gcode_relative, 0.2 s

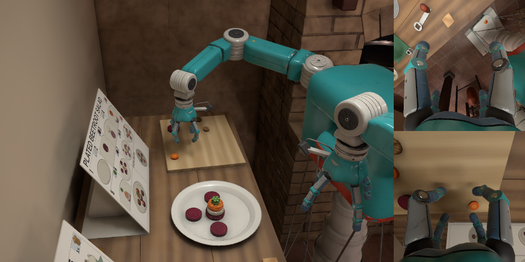R 498 -338 81, -1 0 -100, 78 62 -1, 66, tips 0 -40 123, 40 0 123, 0 39 123, -39 0 123. L 299 274 277, 0 0 -100, 0 -100 0, 126, tips 0 73 123, 73 0 123, 0 -73 123, -73 0 123. Base. Camera 729 781 835, -20 -82 -54, -97 24 0

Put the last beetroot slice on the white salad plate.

T1 G91 G1 X4.5 Y-43.6 Z-0.4 A0.0 B0.0 C0.0 S66.7
